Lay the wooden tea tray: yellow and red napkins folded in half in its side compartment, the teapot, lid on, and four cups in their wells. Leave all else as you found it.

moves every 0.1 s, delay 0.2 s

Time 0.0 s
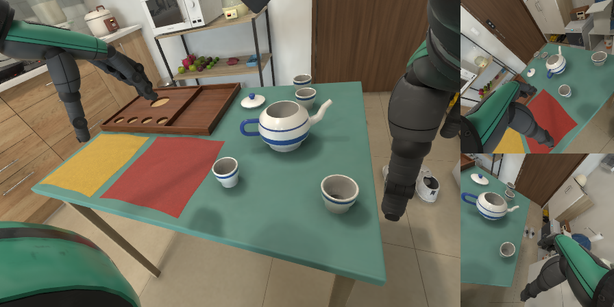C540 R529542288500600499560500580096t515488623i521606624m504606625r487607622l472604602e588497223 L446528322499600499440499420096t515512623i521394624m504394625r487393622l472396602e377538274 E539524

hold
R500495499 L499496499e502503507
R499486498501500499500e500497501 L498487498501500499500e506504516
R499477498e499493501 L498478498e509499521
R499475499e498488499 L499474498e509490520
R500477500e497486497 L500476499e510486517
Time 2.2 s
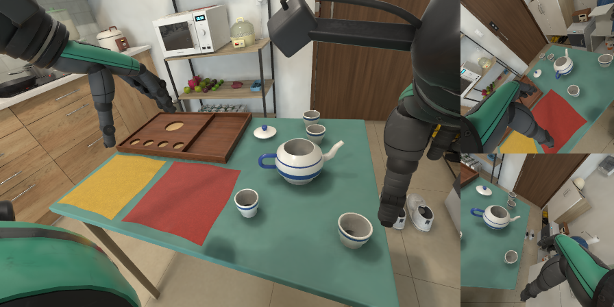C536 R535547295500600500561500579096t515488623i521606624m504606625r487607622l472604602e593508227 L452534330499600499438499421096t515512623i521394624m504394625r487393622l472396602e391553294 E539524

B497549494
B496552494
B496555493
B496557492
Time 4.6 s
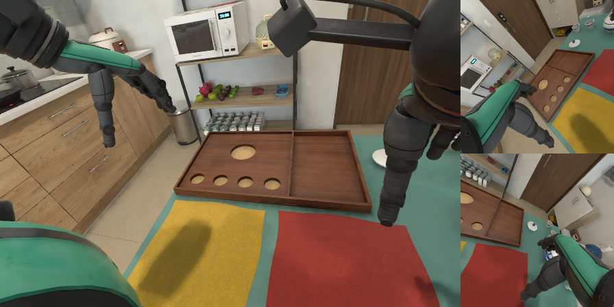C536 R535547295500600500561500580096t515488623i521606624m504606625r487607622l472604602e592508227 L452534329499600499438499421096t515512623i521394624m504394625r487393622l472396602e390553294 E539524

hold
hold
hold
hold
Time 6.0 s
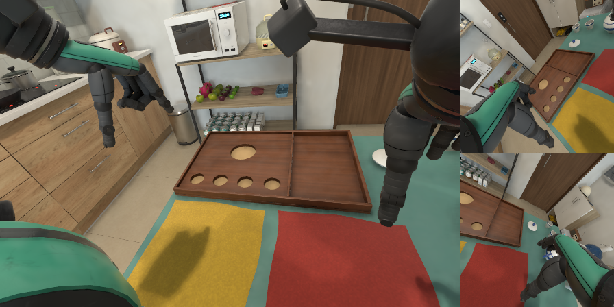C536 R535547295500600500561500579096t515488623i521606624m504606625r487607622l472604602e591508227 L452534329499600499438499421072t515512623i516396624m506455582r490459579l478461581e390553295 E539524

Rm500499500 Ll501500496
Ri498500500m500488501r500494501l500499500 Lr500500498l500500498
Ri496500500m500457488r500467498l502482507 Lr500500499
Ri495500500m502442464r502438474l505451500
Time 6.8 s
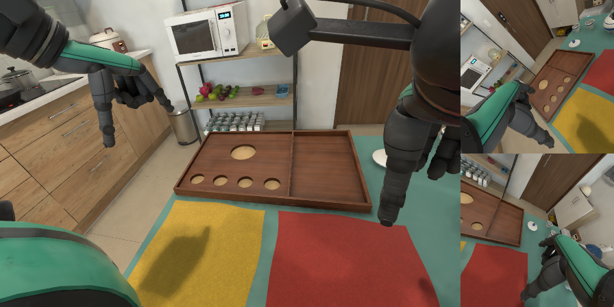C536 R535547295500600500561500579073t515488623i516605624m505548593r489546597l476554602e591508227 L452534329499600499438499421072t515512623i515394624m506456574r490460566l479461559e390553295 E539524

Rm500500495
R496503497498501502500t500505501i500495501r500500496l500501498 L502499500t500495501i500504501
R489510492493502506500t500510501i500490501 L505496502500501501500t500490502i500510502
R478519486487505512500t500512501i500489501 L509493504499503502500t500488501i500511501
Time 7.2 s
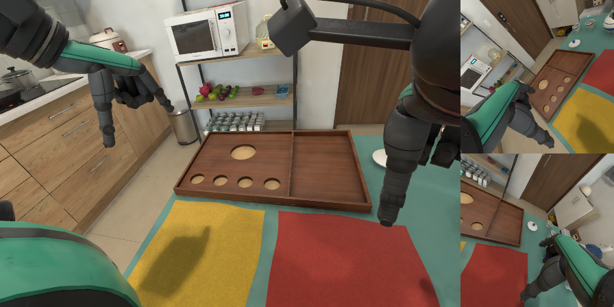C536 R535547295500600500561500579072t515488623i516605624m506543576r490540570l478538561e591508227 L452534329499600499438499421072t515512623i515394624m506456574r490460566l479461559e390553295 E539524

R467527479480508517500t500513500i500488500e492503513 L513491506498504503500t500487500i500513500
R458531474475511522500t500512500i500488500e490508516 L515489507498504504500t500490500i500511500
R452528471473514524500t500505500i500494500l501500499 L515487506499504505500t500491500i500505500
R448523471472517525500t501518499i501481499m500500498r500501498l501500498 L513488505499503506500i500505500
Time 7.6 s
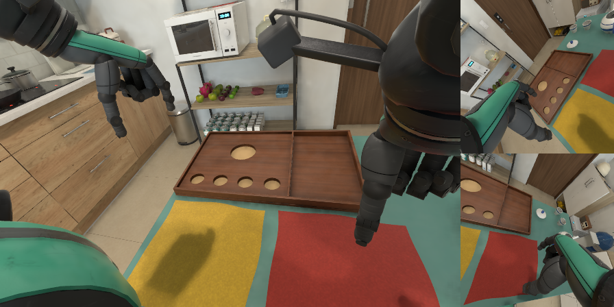C536 R526555288484597483564524573052t515501624i516592625m506544574r490540566l478539560e589511232 L456531331496600498436496423052t515499625i516408625m506456574r490460566l479461559e390547297 E539524

R447515475473519524500t500502500i500498500m501500500r500501500l501500500 L510488504499502506500t500493500i500507500m500500499r500500499
R446510481473521523500t500513499i500488499m500500499r500500499l500500499 L506489503499501506500t499500500i500501500m500501500r500499500
R445505487474523523500t499495500i499507500m500500501r500500501l500500501 L502489503498500505500t500495500i500506500m500500499
R445500494475526522500 L499490502498499505500t500501500i500499500m500500501
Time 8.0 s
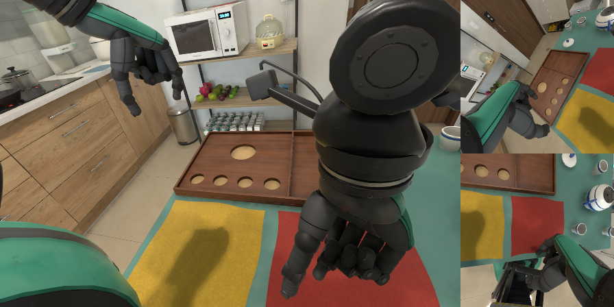C536 R504563276447573457562568539030t516515624i516576625m506544573r490540565l479540559e585521240 L461526333488599496433489426039t515490625i516417625m506456574r490460566l479461559e392535301 E539524

R447497501476528520500 L497491501498498505500
R449496509477529519500e488525509 L495492500498498505500i499497500
R451496516477530518500 L492493500498498505500
R456497521479530515500 L491495500498498504500e501492498
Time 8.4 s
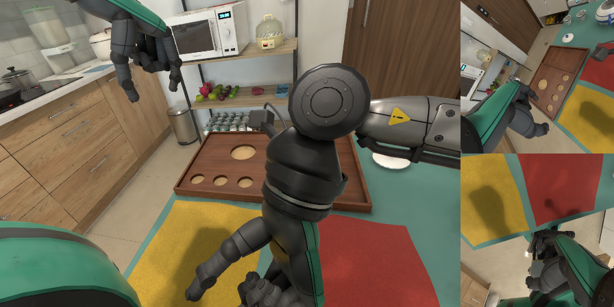C536 R480563272415537462543590490037t515511624i515582625m506544574r490540566l479540560e580533246 L461522334480598493435482426036t515489625i516418625m506456574r490459566l479461559e395527303 E539524

R465499523482527512500 L493497499498499503500e499493496
R472499523485524510500 L492497499498499503500e497492494
R474501526485525510500e494508505 L489499499497499502500e492491488
R473502534483529510500e493499505 L486499499497499502500e491493487
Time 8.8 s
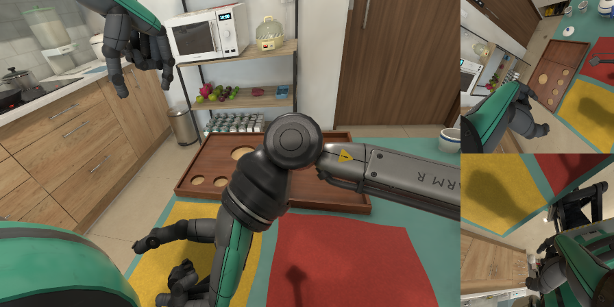C536 R461561281401510494512587452038t515511624i515583625m506544574r490540566l479540560e575542249 L458521334475596489438476425038t515490625i515417625m506456575r490459566l479461559e395525303 E539524

R474505540481533510500e490498506 L483501498496499501500e490496487
R477509542480535510500e489502505 L483504497495501500500e491501489
R482513541479536509500e488497506 L486507497494503500500e491503489
R489515540479536507500e487484508 L487508497494504500500e490499485
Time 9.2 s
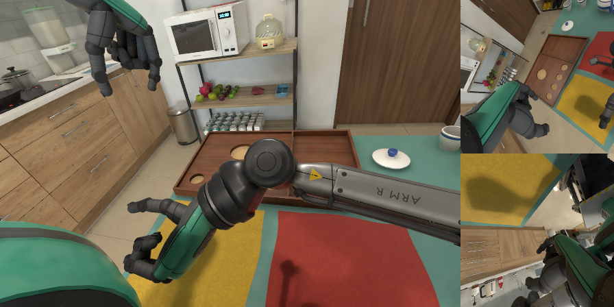C536 R450561296405500532478571433038t515511624i515583625m506544574r490540566l479540560e570543251 L451519333473595484440471425038t515490625i515417625m506456575r490459566l479461559e392521299 E539524

R493518536479535506500e482463510 L489511497494505499500e487494478
R495520531478534506500 L490514498494508498500e487491475
R499521526477534505500 L492517498494510497500e488491475
R503523520476533504500e451432501 L496520499495512496500e491494480
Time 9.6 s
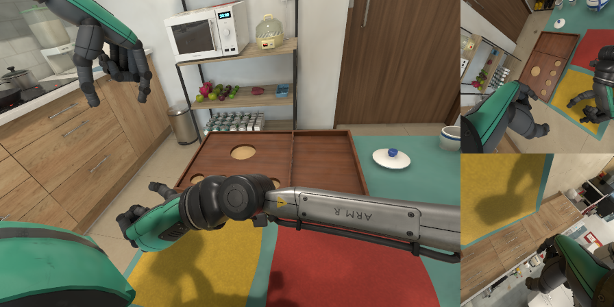C536 R444568314432509573438546437038t515511624i515583625m506544574r490540566l479540560e564537255 L446523332473594478436465432038t515490625i515417625m506456575r490459566l479461559e387521292 E539524

R507520515479530503500e459456497 L499519500496512496500
R507516507483523502500e478483499 L502516500497511496500
R507512501487517502500e493501501 L503513501498509497500
R505509499488514502500e500509503 L503512501498508497500
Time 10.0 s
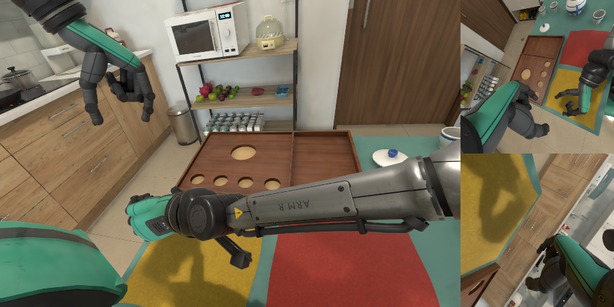C536 R447578323469533589411524460038t515511624i515583625m506544574r490540566l479540560e548513256 L444531332474593475424464446038t515490625i515417625m506456575r490459566l479461559e384519284 E539524

R504509498488513501500e503512503 L503512501498508497500
R504511494483516502500e502512503 L506518501498512495500
R506513487475522504500e501512503 L510526503499518493500r500501500
R505512478469525505500e506519503 L515535504499522491500
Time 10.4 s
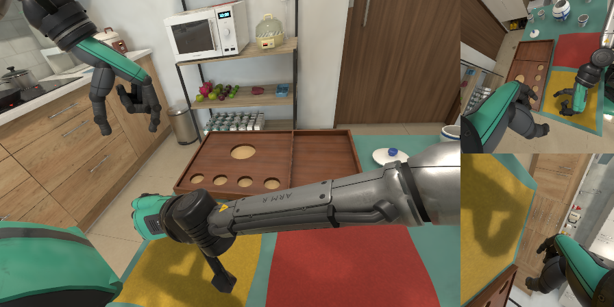C536 R449583323488549586404516477038t515511624i515583625m506544574r490540566l479540560e546515257 L445536332475594475416466457038t515490625i515417625m506456575r490459566l479461559e383520283 E539524

R504507471467524506500e511532504 L519538505500524490500
R501499465465521508500e514543503 L522542506502525488500
R500492461464519509500e512546501 L524546506504525487500
R498481459464517511500e508527499 L525549506506524486500
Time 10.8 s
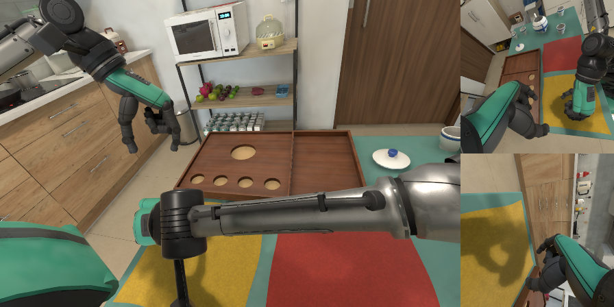C536 R452589314508579560400506505038t515511624i515583625m506544574r490540566l479540560e549524258 L451550334480596481404477485038t515490625i515417625m506456575r490460566l479461559e383523285 E539524

R495473458465516512500e507510498 L525553505508524486500
R495486467473511510500e506507498 L520554503507518489500
R497511480483507506500 L512553502505510493500
R499527492492503503500e502521498 L505545501503504496500
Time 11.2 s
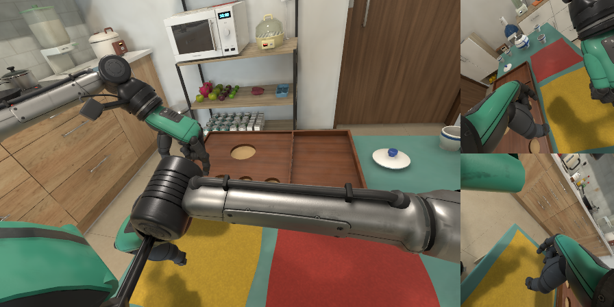C536 R451583295504599511404500529038t515511624i515583625m506544574r490540566l479540560e553536258 L462571337494600493402495519038t515490625i515417625m506456575r490460566l479461559e385526289 E539524

R500530498e500522498 L501535500
R500521500 L500521500
hold
L500501500
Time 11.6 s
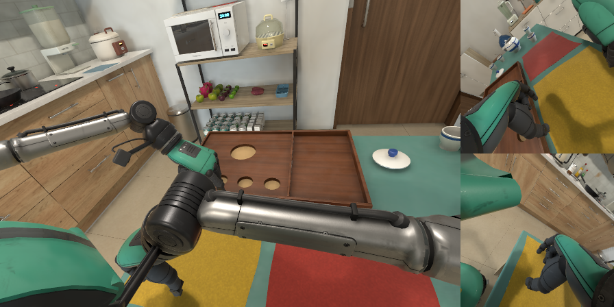C536 R450590289498600495406500534038t515511624i515583625m506544574r490540566l479540560e554544257 L465591338500600498404500529038t515490625i515417625m506456575r490460566l479461559e386528291 E539524

hold
R500500500
R501507499e500508499 L500504499
R502516498500500499500e500519497 L501510498500500501500
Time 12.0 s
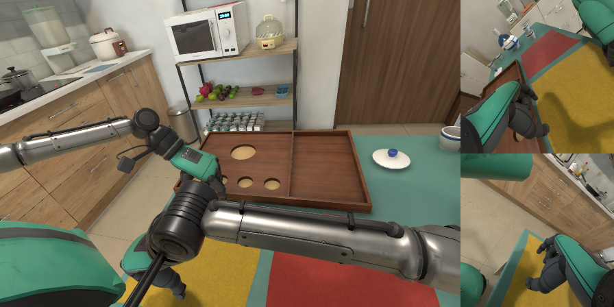C536 R450593289498600496406500534038t515511624i515583625m506544574r490540566l479540560e554545257 L465593338500600498404500528038t515490625i515417625m506456575r490460566l479461559e386528292 E539524

R503520497e499526495 L501515497
R502519498500499499500e499526494 L501515497
R501516498e498522494 L500513498
R500513499e498517495 L500511499
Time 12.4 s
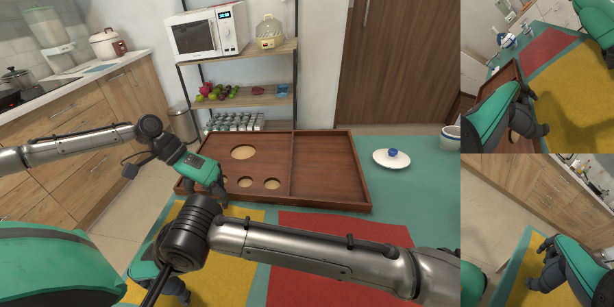C536 R451598288499600495406501534038t515511624i515583625m506544574r490540566l479540560e554551256 L466597338499600498404500528038t515490625i515417625m506456575r490460566l479461559e386528292 E539524

R500507499e499510497 L500507500
R501508500
Ri500500501
Rt501501501 Li501500500
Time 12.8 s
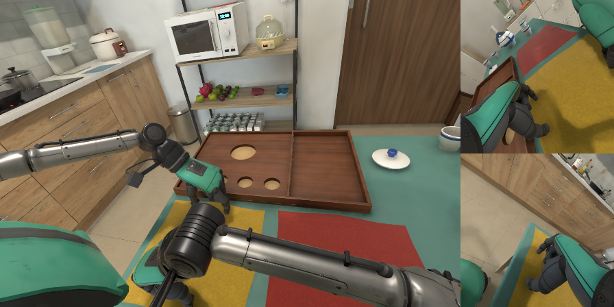C536 R451602288499600496406501533038t514510624i515583625m506544574r490540566l479540560e553558255 L466601337499600498404499528038t515490625i515417625m506456575r490460566l479461559e387529294 E539524

Ri500501501
Rt502501501 L499503501
R501508500 L499505501
R501508500499500499500i501501500 L499506500500500500500
hold
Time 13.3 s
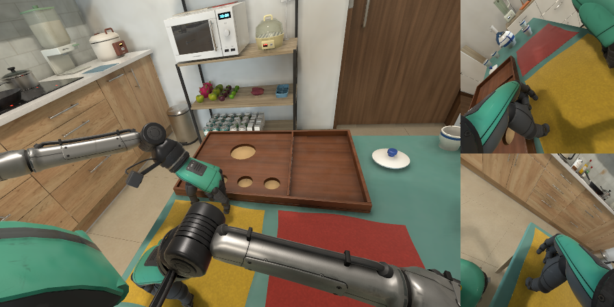C536 R451601288499600496406501533038t514510624i515583626m506544574r490540566l479540560e553558255 L466601338499600499404499528038t515490625i515417625m506456575r490460566l479461559e387529294 E539524

Ri501501500 Lt499499499i500499500
hold
Ri501500500 Li500501500
Rt501504500i500495500 Lt500494500i500506500
L499505501500499501500t500494501
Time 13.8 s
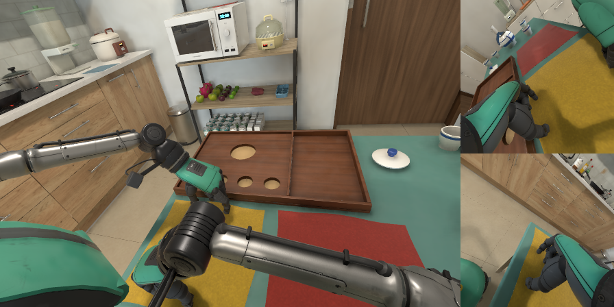C536 R451601289500600495406501533038t514510625i515583625m506544574r490540566l479540560e553558255 L466601338499600499404500528039t515490624i515417625m506456575r490460566l479461559e387529294 E539524

hold
Rt501504500 Lt500499500
Ri501495500 Lt501493500i501506500m500500499
Ri501499500 L499506501499500500500t501484499i501515499m500500497r500500497l500500498
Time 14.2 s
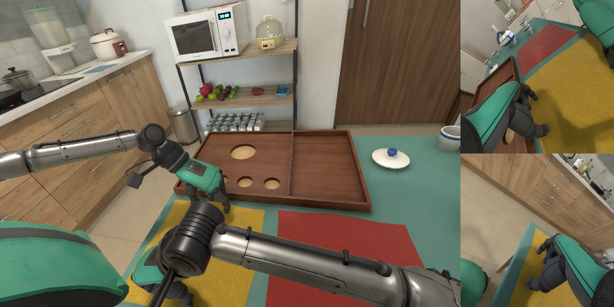C536 R451601288500600496406501533038t514510625i514583625m506544574r490540566l479540560e553558255 L466601338499600499404499527038t514490624i515417625m506456575r490460566l479461559e387529294 E539524

Lt502475497i502523497l501500497
Lt502474496i502524496m500500497r500500497
Rt501501500i501498500 Lt502474495i502520496m500500497r500500497l501499497
Rt501511499i501489499m500500498r500500498l500500499 Lt502474495i501511497m500500497r500500497
Rt502520498i502481498m500500497r500500497l500500497 L503505499499501500500t502477495i501508498m500500497r500500497l500500498
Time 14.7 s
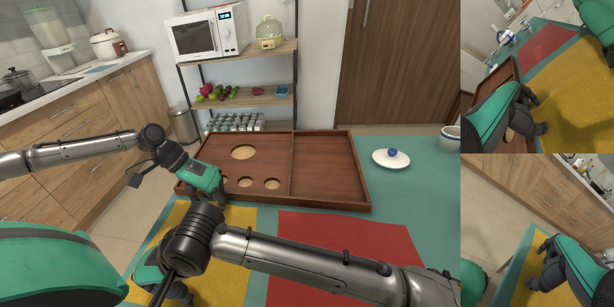C536 R451601289500600495406501533038t514510624i514583625m506544574r490540566l479540560e553558255 L465601338498600499404499527022t515484624i516437623m506456572r490460563l479461557e387529294 E539524

Rt503525496i503476496m500500497l501500497 Lt502482495i501507498m500500497r500500497l500500498
Rt503526496i503477496m500500497r500500497 Lt501486497i501506499m500500497l500500498
Rt502527495i502484496m500500497r500500497l501501498 Lt501487497i501506499m500500497r500499497l500499498
Rt502526495i501491498m500500497l501500498 Lt502487496i501507498m500500497l500499498
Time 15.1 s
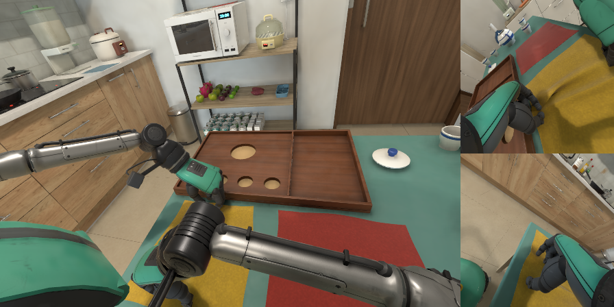C536 R451601288500600495406502533029t514513624i516570624m506544572r490540564l478540557e553558255 L465602338498600499404498528000t516464621i518448620m506456568r490460560l479460554e387529294 E539524

Rt502526495i500494499m500500497r500500497l500500498 Lt503486496i501509497m500499498
Rt502524495i500495500m500500497l500500498 Lt503485495i501510496m500499498r499499499l500499499
Rt502523495i500495500m500500497r500501497l500500498
R497506501500500501500t502523495i501495499m500500497r500501497l500501498 Lt503487496i502509497m500499499r500498499
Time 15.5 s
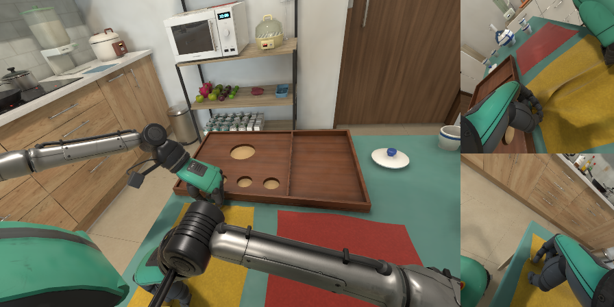C536 R452602288501600495406503533010t515523623i518553620m506544568r490540561l479540555e553558255 L466602338498600499404498528000t514462621i518449621m506456564r490460557l478459552e387529294 E539524

Rt502521494i501494498m500501498l500501498
R497506501t502519494i501494498m500501498r500501498 Li501511495r500498499
Rt502516495l500501499 Lt503486494i500512494
Rt502515495i501495498m500501499r500501499 Lt503485494i501513494
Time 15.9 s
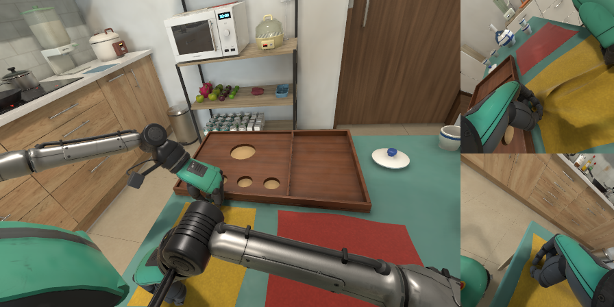C536 R451602288502600494406503533000t515536622i518548620m506544564r490541557l478541552e553558255 L466602338498600499404498528000t514458621i520450622m506455563r490458556l478458551e387529294 E539524

Rt502516495i501494498r500502499 Lt504485494
Rt502517495i501493498
hold
R498501501t502518494i500492497 L499499501
R498494501t502519493i500491496 L499492501
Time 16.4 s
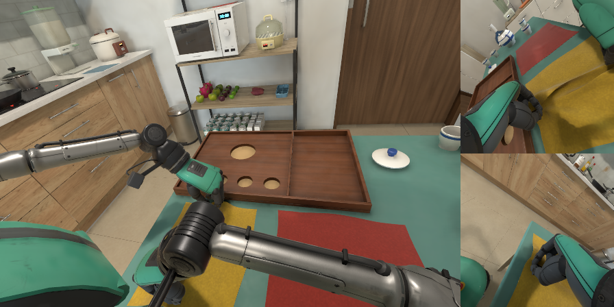C536 R451602288501600495406503533000t515537622i519547621m506545562r490543556l478542551e553558255 L466602337498600499404498528000t513458622i518450622m506455562r490457556l478458551e387529294 E539524

R498485501i501490495 L499483501
R499478500t503518493i502488494 L500477500i502513494
R500477499 L500477499
R500480499t501498502i498507503m500498512r500497510l501497508 L500480500t503501503i498496503m500502512r500503510l501503509
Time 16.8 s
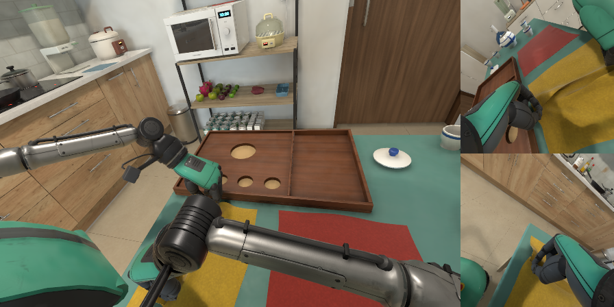C536 R451598288501600495406503533000t514540622i517549622m506545562r490543556l478542551e553557255 L465597337498600498404499528000t512458622i518450622m506455562r490457556l478458551e386528292 E539524

R500487500t501499502i494506503 L500487500t502502503
R500494500t502499503i494505503 Lt502500502i496498502
Rt502503501i498499501 Lt502497499i499502499l500500502
Ri500496500l500500501 Lt502487496i502512496m500500498r500500499l500499498
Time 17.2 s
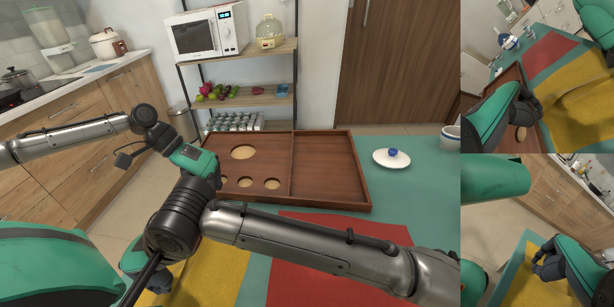C536 R451591288501600495406502533000t514540624i517554625m506543573r490540564l479539558e553554256 L466590337498600499404499528000t514460624i517447625m506457573r490460565l479461559e386527291 E539524

Rt501509497i501491497m500500499l500500499 L500500500t503479491i504520491m500500497r500500497l501500497
Rt502518493i503482492m500500497r500500497l500500498 Lt502487495i502512495m500500497l501500497
Rt501513495i502488495l501501497e501495501 Lt501497499i500503499m500500497r500500497l501499497
Rt501504499i501496499m500500497r500500497 L500501500t502498499i501502499m500500497r500500497l500500497
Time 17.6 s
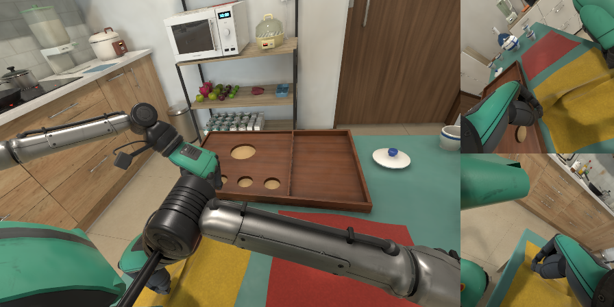C536 R451591288501600495406502533000t515541625i517553626m506543574r490540566l479539559e553554256 L466590337498600498404499528000t514457624i517448625m506457572r490460564l479461558e386527291 E539524

Ri500497499m500500497r500500497l501501498 Lt501498499m500500497l500500498
R500501500m500500497l500500498 Lm500500497r500499498l500499499
Rt501504498m500500497r500501498l500500498 Lm500499499
Li500502499r500499500
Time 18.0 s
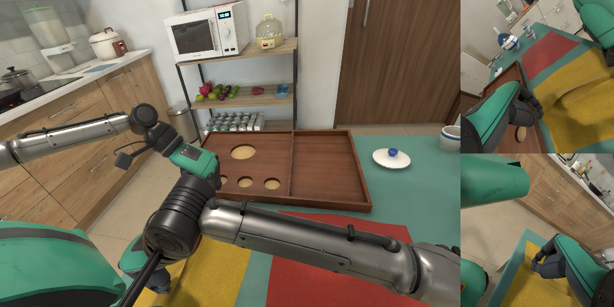C536 R451591288501600495406502533000t514542625i517553626m506543570r490540561l479540556e553552256 L466590337498600498404499528000t514459624i517447625m506457568r490460560l479461555e386527291 E539524

Rt500501499i500499500m500501500 L501500500t501500499i499500500m500500501l500500501
Rt500489501i499511502m500500503r499500502l500500502 L502500499t501512501i499488502m500500503r500500502l500500502
R499501500t500474501i498525501m500500506l500499504 L503501498t500526501i498474501m500500505l500501504
Rt500469500i498529499m500500506r500500502 L504501496t500530500i499472500m500500505r500500502l500501504
